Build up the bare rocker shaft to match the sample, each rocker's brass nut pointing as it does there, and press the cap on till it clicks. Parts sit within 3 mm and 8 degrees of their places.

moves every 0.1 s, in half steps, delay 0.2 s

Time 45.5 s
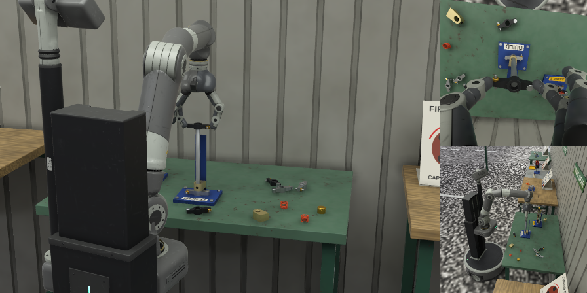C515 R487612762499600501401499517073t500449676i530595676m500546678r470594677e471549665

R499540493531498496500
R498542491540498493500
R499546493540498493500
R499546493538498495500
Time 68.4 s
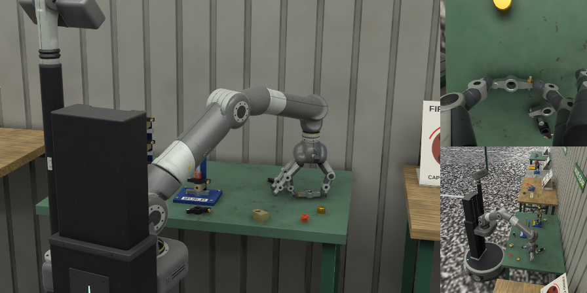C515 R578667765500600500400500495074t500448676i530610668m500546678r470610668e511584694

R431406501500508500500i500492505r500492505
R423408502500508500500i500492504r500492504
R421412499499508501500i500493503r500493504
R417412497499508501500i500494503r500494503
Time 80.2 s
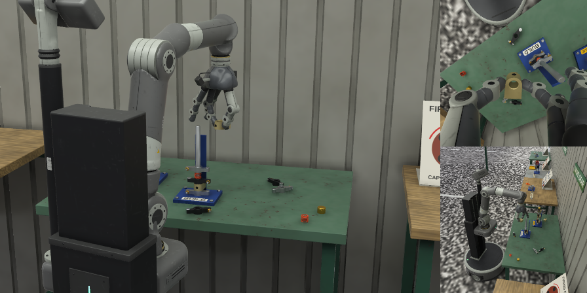C515 R504604745500600500426500568025t500475676i530600674m500523678r470595676e464546654

R440508568500448500500
R454514550500460500500
R469514531501472501500
R484508515503486500500
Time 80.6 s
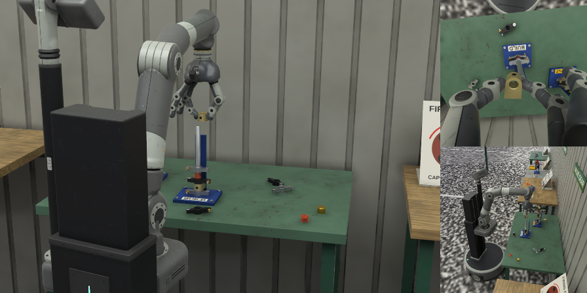C515 R490604761500600499405500530025t500475676i530595676m500523678r470594676e468549665

hold
R500498500501500501500
hold
hold
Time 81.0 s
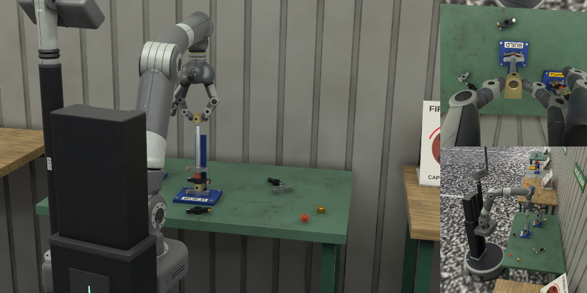C515 R487605764500600500402500521025t500475676i530595676m500523678r470594676e468550668

R502508496503500500500
R503514494506500500500
R502514496
R501510499
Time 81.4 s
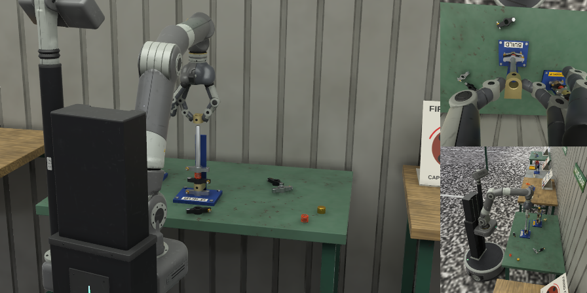C515 R487606764500600501402499521025t500475676i530595676m500523678r470594676e468549667

R500510500500498500500
R501508499
R500510500
R500514500
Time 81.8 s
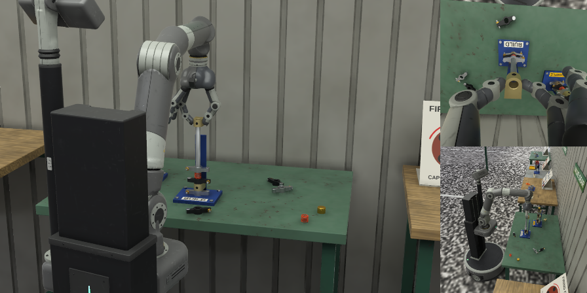C515 R487609764499600502402499520025t500475676i530595676m500523678r470594676e467549666

R500522500
R500528500
R500538500
R501544499501500499500
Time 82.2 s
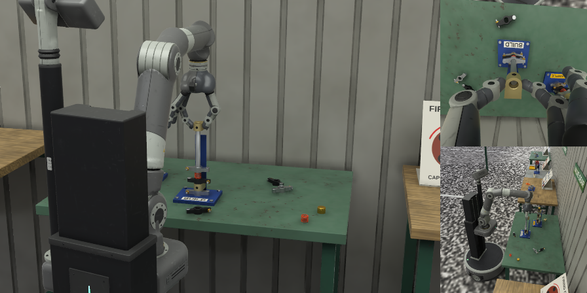C515 R487613764499600502402499520025t500475676i530595676m500523678r470594676e467549666

R500540497516500496500
R499534493531500493500
R499530490539500492500
R499534493540500493500
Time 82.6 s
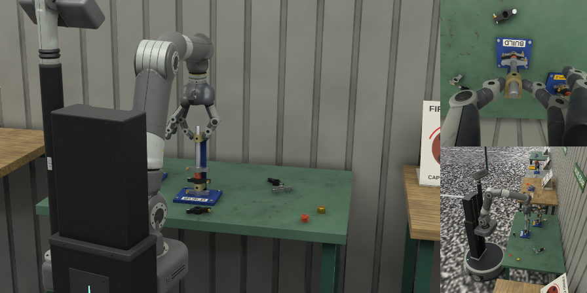C515 R487622764501600510402499520025t500475676i530595676m500523678r470594676e466548663

R499536493540500493500
R499534493539500492500
R497534494539500492500
R499538496537500493500
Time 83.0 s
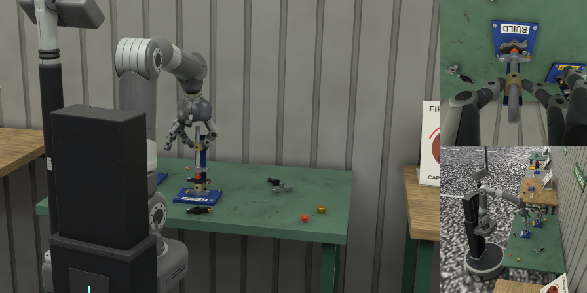C515 R487630763507592538402499520025t500475676i530595676m500523678r470594676e457544646

R500546494524500494500
R500552497
R500540500
R500520500
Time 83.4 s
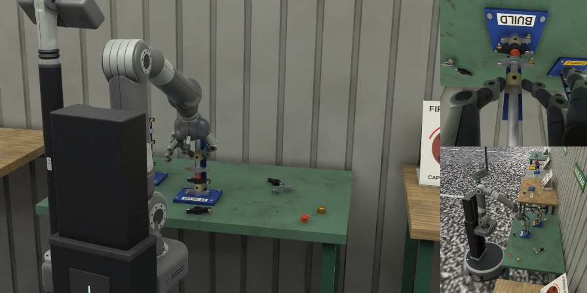C515 R487639762511582556402500521025t500475676i530595676m500523678r470594676e452544636

hold
hold
hold
R500502500t500507498i500499500m500488496
Rt500502499m500496499
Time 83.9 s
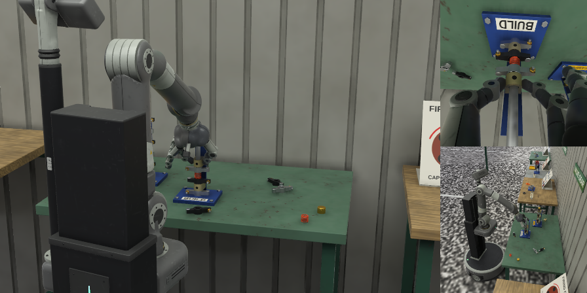C515 R487643762511582556402500520025t500475676i530595676m500523678r470594676e453544638

R500502500t500499500i500501500m500501500
Rt500498500i500501500m500502500
Rt500497500m500503500
Rt500496500m500504500
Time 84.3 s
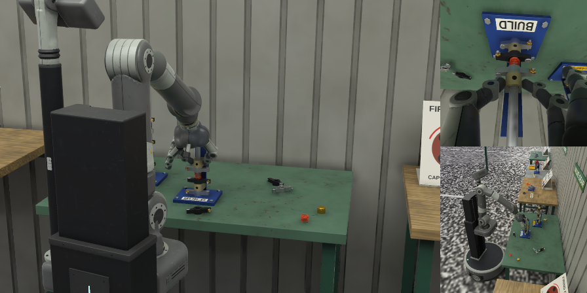C515 R487644762511582556402500520028t500474676i530596676m500525678r470594676e453544638

Rt500488500i500514493m500511500r500514493
R500494494t500481500i500520489m500518500r500517491
R497478479499498501500t500476500i500519489m500524500r500517490
R495470459493494501500t500476500i500512491m500523500r500516489
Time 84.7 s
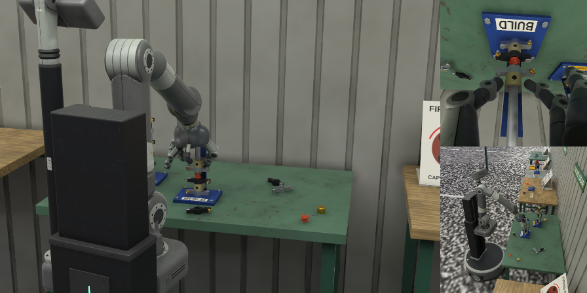C515 R487644762511582556402500520043t500466676i530603672m500532678r470602673e453544638

R497484438476482503500i500507494r500513490
R502514425457470504500r500509492
R507550421449464503500i500504496r500505496
R509576421446464500500
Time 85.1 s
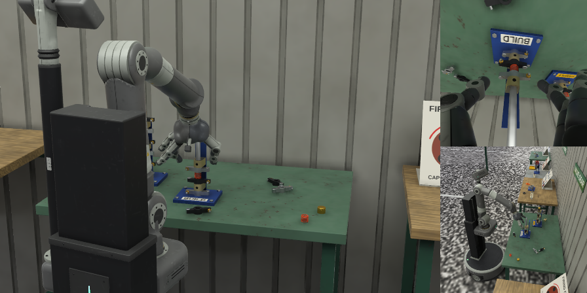C515 R486640751505588547401500511092t500442676i530616664m500557679r470621660e450544632

R512584430448468496500i500505496r500501499
R511576441456474494500
R508558455469482496500r500501499
R507538469482488498500i500505496r500503497
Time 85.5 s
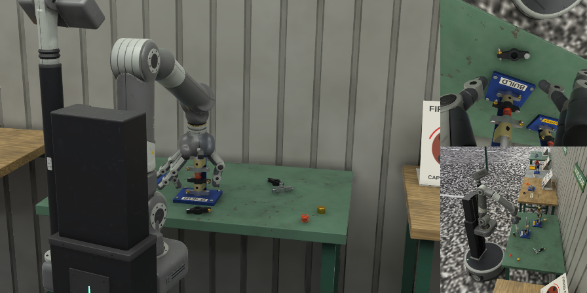C515 R488656734498599512401500485095t500439676i530617663m500558678r470623658e456544641

R505520485i500504496r500503497
Rr500504496
Ri500504496
hold
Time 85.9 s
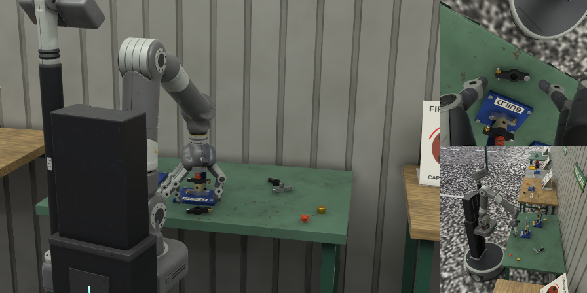C515 R489663728499600501403500477096t500439676i530622660m500558678r470621661e459545648

R500504500t500505500i500504496m500496500r500504497
R500518500499500499500
R501532501m500496500
R501536501m500496500
R500530500i500504496m500496500
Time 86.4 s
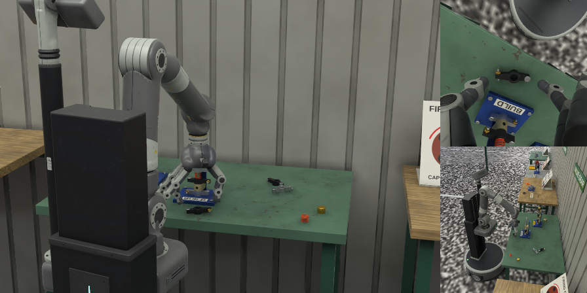C515 R489664728500600500403500477090t500442676i530621660m500556678r470623658e460545649

R499520499t500502500m500495500
R500512500t500504500m500495500
Rm500495500
R500502500t500504500m500495500
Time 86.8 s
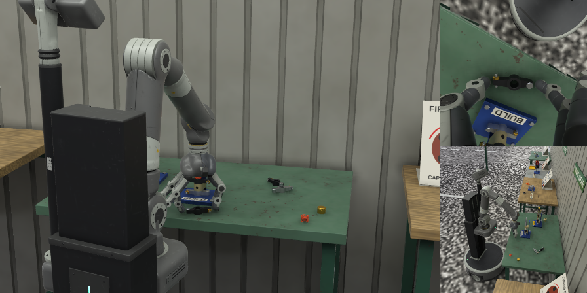C515 R489671729500600500403500477084t500444676i530620661m500551678r470625657e462545653

Rt500504500m500495500
Rt500500499m500499500
Rt500503499i500504496m500495499r500499501
Rt500506499i500501499m500490498r500494505
Rt500508500i500496503m500487498r500493506
Ri500494505r500492506
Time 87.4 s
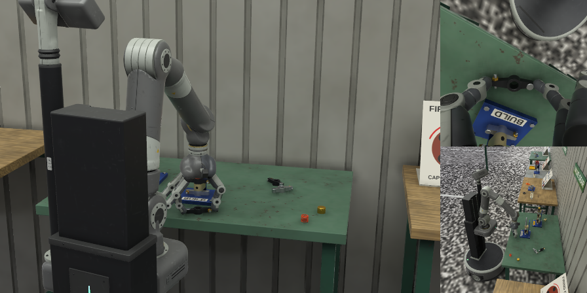C515 R489672729500600500403500477077t500447676i530619662m500547678r470625657e462545653

R500492500t500510500i500494504m500487499r500492506
R500474503500502500500i500496502r500492506
R500450508500506500500t500509499i500497502r500492505
R501424518500508500500i500493504m500486498r500492505
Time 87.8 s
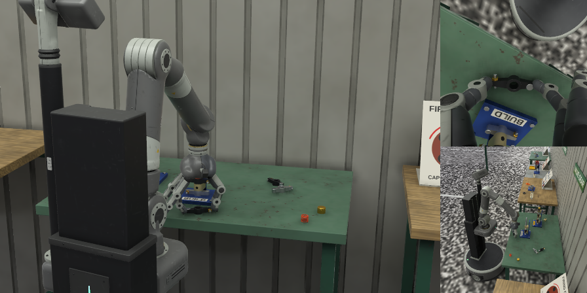C515 R489671729500600500403500477074t500449676i530611668m500546678r470614665e461545652

R499408525500510500500i500492505r500492505
R500400533499514501500i500495503r500492505
R498396537499514501500i500496502r500492504
R498396540500514500500
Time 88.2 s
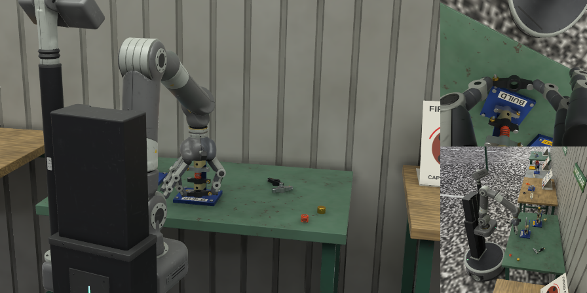C515 R489653733500600500401500484074t500449676i530603673m500546678r470605672e459545647

R497398541500514500500i500497501r500496502
R498400545499514501500i500497501r500496502
R498402548499514501500i500497501
R496402549499514499500i500496502
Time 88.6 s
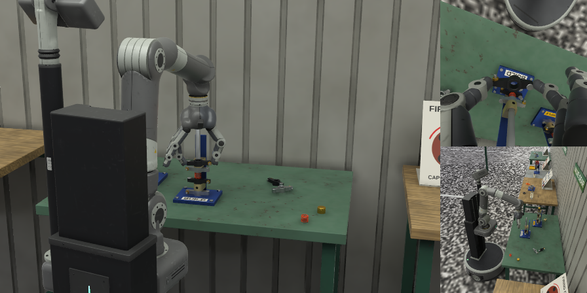C515 R488633740500600501400500494074t500449676i530600674m500546678r470598675e459545648

R496408552499516499500
R496430558500522500500
R499456558500524500500
R498482551500518500500
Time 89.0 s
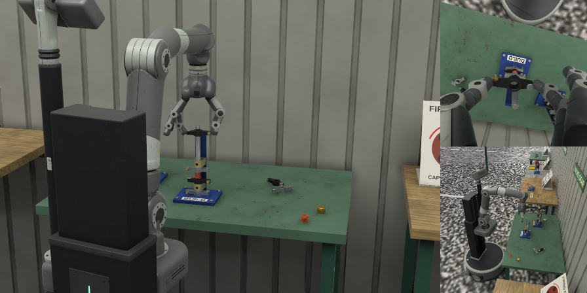C515 R488611751500600500400500506074t500449676i530596676m500546678r470595677e462546656

R495498537500512500500
R496502520
hold
hold
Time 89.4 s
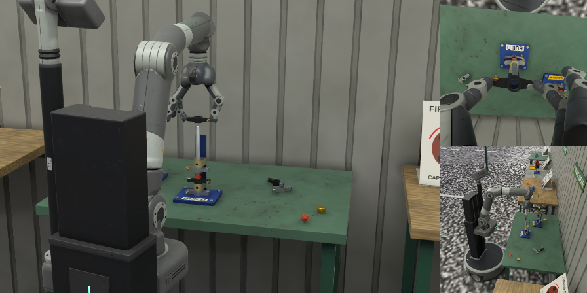C515 R487606762500600500402500520074t500449676i530595676m500546678r470595677e466549666

R500506500500498500500
R501514501
R501514501500498503500
R500510500
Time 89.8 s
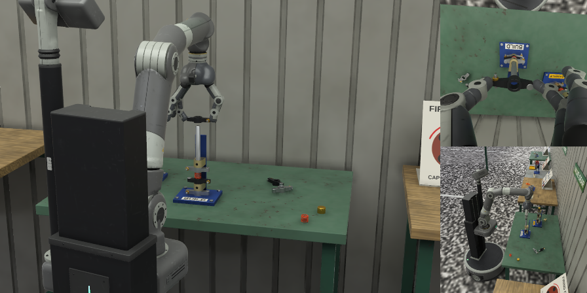C515 R487606763500600500402500520074t500449676i530595676m500546678r470595677e466549667

R500508500500500500500
R500508500
R500512500
R501516499
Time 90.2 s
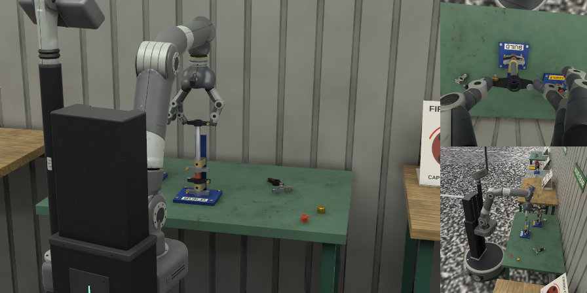C515 R487609763499600500402499519074t500449676i530595676m500546678r470595677e466549667

R500522500
R500532500
R500550500
R500566500
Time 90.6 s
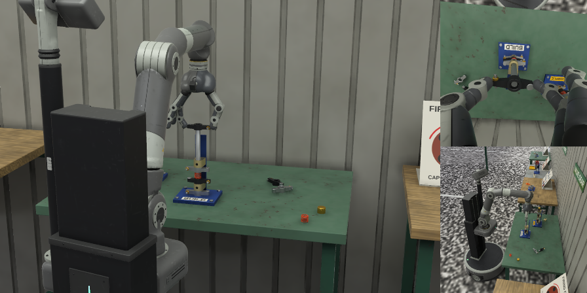C515 R487613763499600499402499519074t500449676i530595676m500546678r470595677e466549667

R500568500
R500562500
R500556500
R500550500
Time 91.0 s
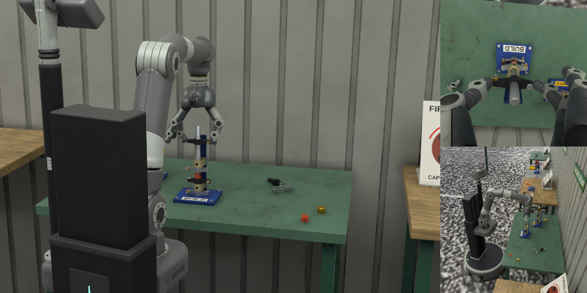C515 R487626763499600499402499519074t500449676i530595676m500546678r470595677e466549667

R500532500
R499516499
hold
R500500500
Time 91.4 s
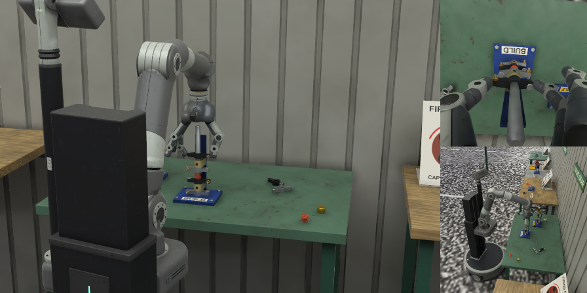C515 R487637763499600499402499519074t500449676i530595676m500546678r470595677e467549668

hold
hold
R500502500t500506500m500490499
Rt500502500m500496500
Rt500499500m500501500
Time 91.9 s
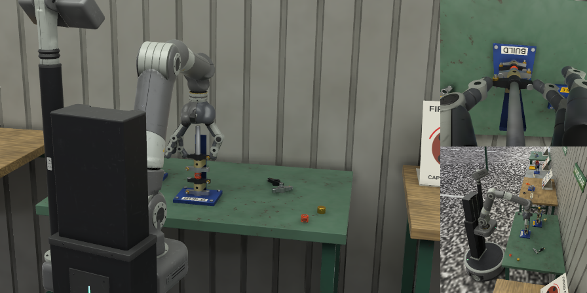C515 R487638763499600500402499519074t500449676i530595676m500546678r470595677e467549668

Rt500498500m500502500
Rt500497500m500503500
Rt500496500m500504500
Rt500491500i500514492m500510500r500515492
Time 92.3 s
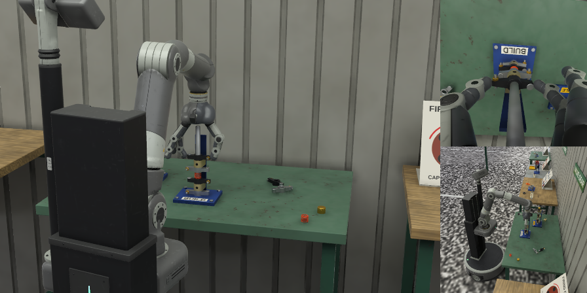C515 R487638763499600500402499519078t500447676i530595676m500549678r470595677e467549668

Rt500494500i500522487r500520488
R500498497t500490500i500527482m500495500r500527482
R498482483t500499500m500489500
R499468463
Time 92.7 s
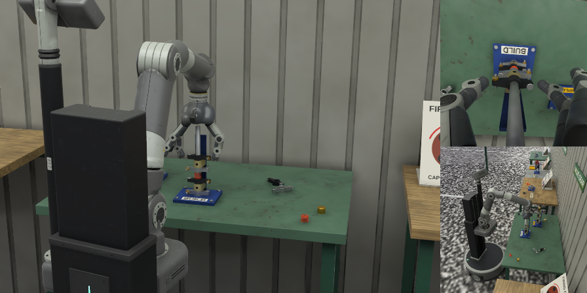C515 R487638763499600500402499519093t500440676i530611667m500557679r470610668e467549668

R514462438m500488500
R538468423499498499500t500507499m500488499
R563488418t500511500m500487500
R583508425t500512500m500494500
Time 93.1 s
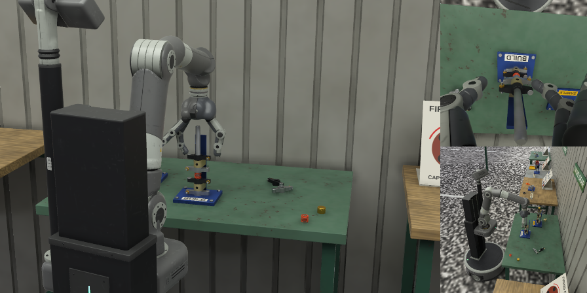C515 R489631753500600500402500519080t500439676i530624657m500543679r470624657e464547660

R594524436t500512500m500495500
R599532445t500512500m500496500
R600540452t500512500
R603544458t500512500
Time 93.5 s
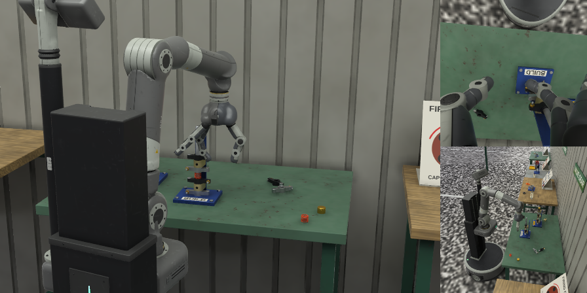C515 R507634737500600500402500518058t500452676i530624657m500533678r470624657e462545651

R604546462t500501499m500498499
R604546465t500503499i500499501m500494498r500499501
R602548467t500502500i500500499m500500499r500500499
R603548468t500504500i500499500m500497500r500499500
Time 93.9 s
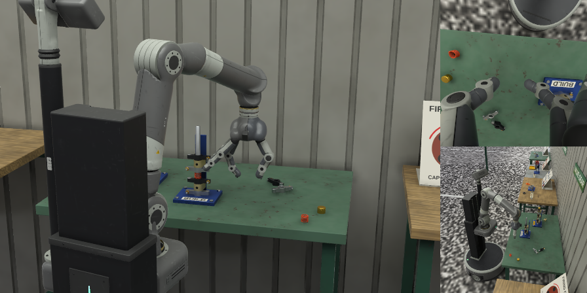C515 R530643728499600499402499518045t500461676i530624657m500530678r470624657e469546655

R605546470t500506499i500497503m500494499r500497503
R602546469t500508499i500495504m500490498r500495504
R593542469t500500501i500505495m500503500r500505495
R583538473501498499500t500500501m500508502
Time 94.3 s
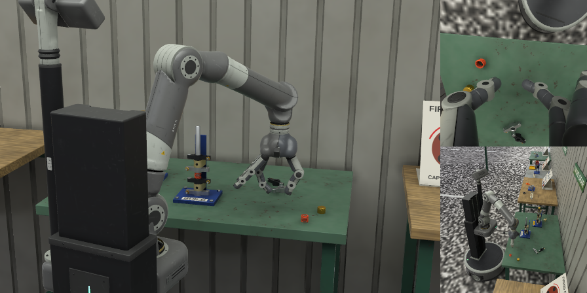C515 R553654720499600499402499518035t500466675i530619662m500524677r470619662e480550661

R562530479
R542522486503498497500
R519510494
hold
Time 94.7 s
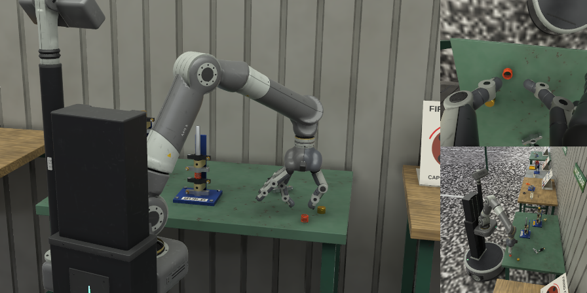C515 R569662715499600499401499517039t500467676i530624657m500529678r470624657e492555666

hold
R500498500
R500502500t500504500m500496500
R501516501t500505500m500495500
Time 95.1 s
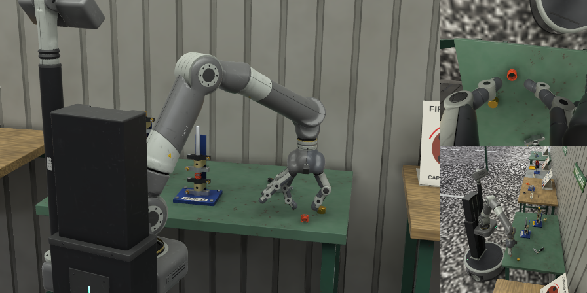C515 R570663714500600500401500517040t500467676i530624657m500530678r470624657e493556666

R501530501t500505500m500495500
R503534500t500505500m500495500
R500530500t500505500m500495500
R500522500t500505500m500495500
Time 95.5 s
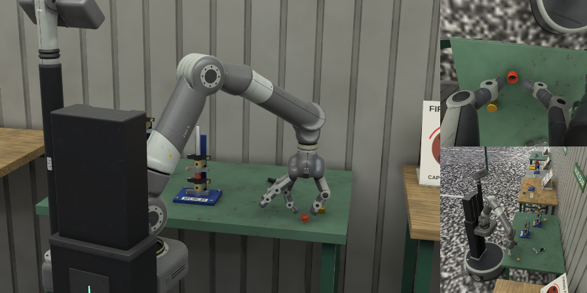C515 R571667714500600500401500517030t500471676i530624657m500525678r470624657e494557667

R501514501t500505500m500495500
R500506500t500505500m500495500
Rt500501500m500498499
Rt500503499i500498502m500494498r500498502
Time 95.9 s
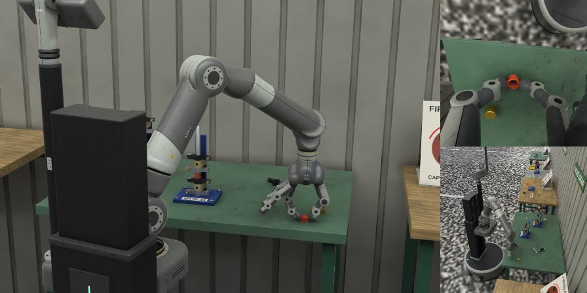C515 R571671714500600500401500517020t500476676i530624657m500520678r470624657e496558668

Rt500506498i500495504m500489496r500495504
Rt500507497i500493506m500488495r500493506
Ri500492506r500492506
Rt500508497i500492506m500488496r500492506
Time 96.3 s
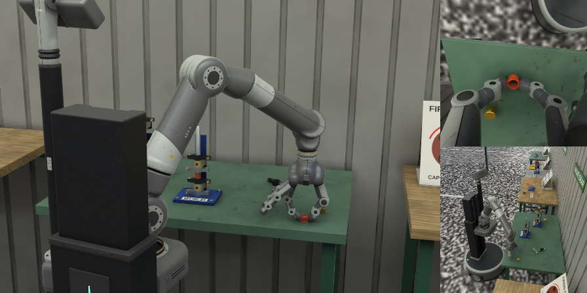C515 R571671714500600500401500517018t500477676i530621659m500519678r470621660e496558668

Ri500492506r500492506
R499496501i500492505r500492505
R493478504i500492505r500492505
R485454508499502499500i500492505r500492505
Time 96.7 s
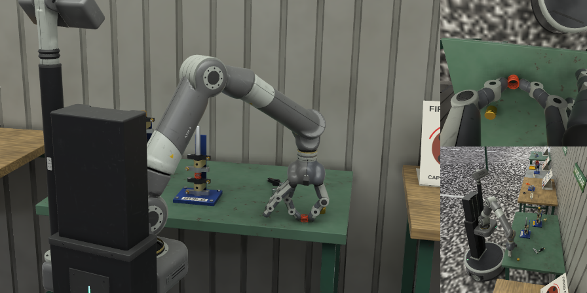C515 R571671714500600500401500517018t500478675i530612667m500519678r470612667e496558668

R468430518i500492505r500492505
R452414527499502501500i500492504r500492504
R438410532i500492504r500492504
R430412534
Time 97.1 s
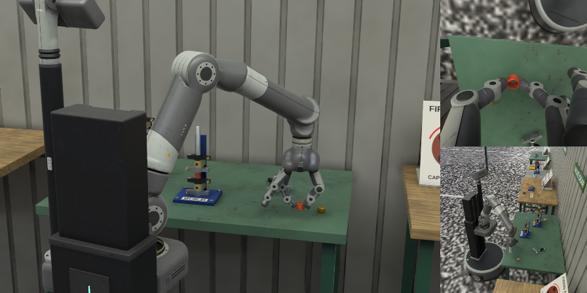C515 R566659717501600500402501518018t500478675i530602673m500519678r470602673e491555666

R423414535500502500500
R422416533
R418418531
R416420533
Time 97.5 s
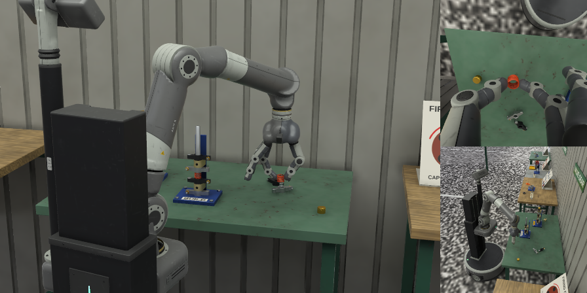C515 R550640725501600500402501519018t500478675i530595676m500519678r470595676e479550661

R415422537
R413426538
R410430538
R409434542
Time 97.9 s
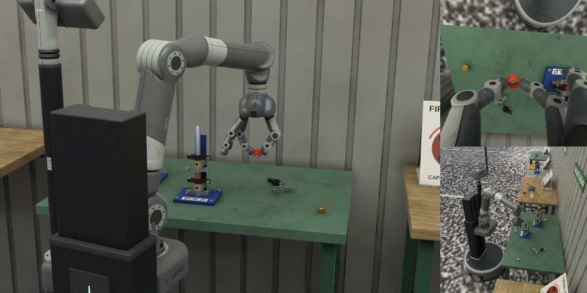C515 R532622732501600500402501519018t500478675i530595676m500519678r470595676e470547656

R407442547
R407450552
R405460559500502503500
R408474565
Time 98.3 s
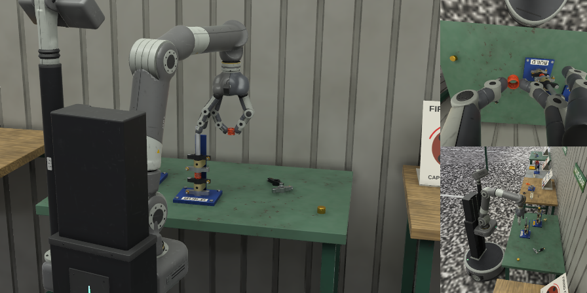C515 R509607744501600500402501519018t500478675i530595676m500519678r470595676e465546655

R416490568499502501500
R430502566500502500500
R451510553
R469512537
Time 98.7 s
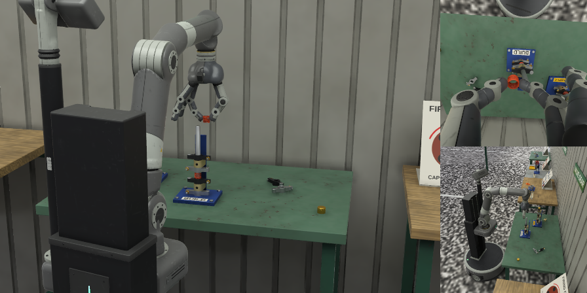C515 R492604757501600499402501521018t500478675i530595676m500519678r470595676e465547662

R486508518
hold
hold
hold
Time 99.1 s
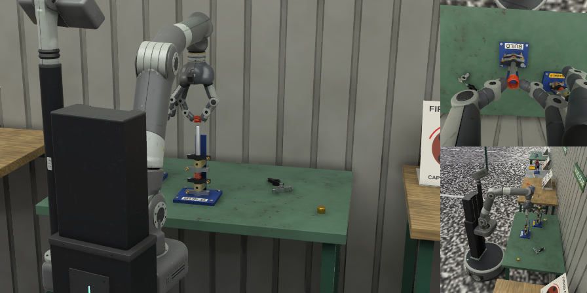C515 R486606764501600499402501521018t500478675i530595676m500519678r470595676e466549668

R501504501501500501500
R503510500
R503512500
R501510499
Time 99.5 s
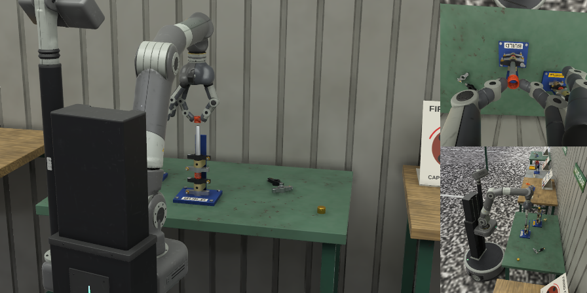C515 R487607763500600500402500521018t500478675i530595676m500519678r470595676e466549668

R500508500
R500508500
R500512500
R500516500
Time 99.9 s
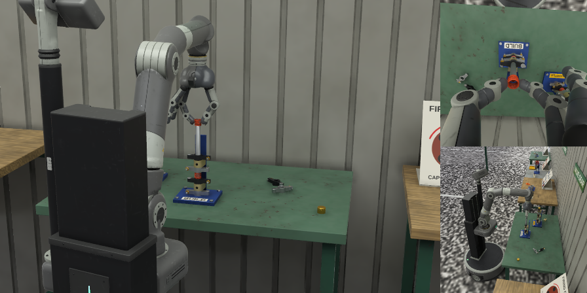C515 R487608764500600500402500521018t500478675i530595676m500519678r470595676e466549667

R500522500
R500532500
R500550500
R501566499
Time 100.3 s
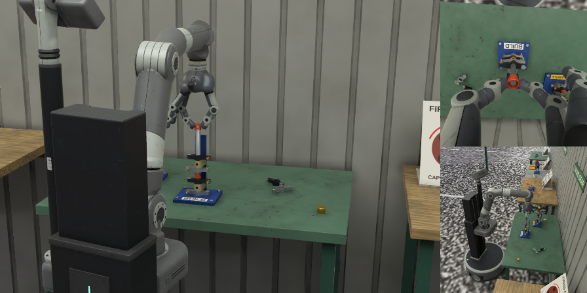C515 R487613764500600500402500521018t500478675i530595676m500519678r470595676e466549667

R500574500
R500570500
R500546500
R499520499
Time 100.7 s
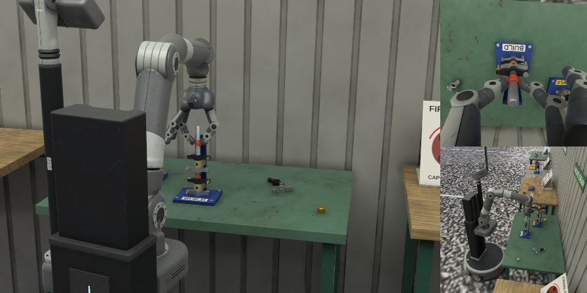C515 R487628764500600500402500521018t500478675i530595676m500519678r470595676e466549667

hold
R500500500
hold
hold
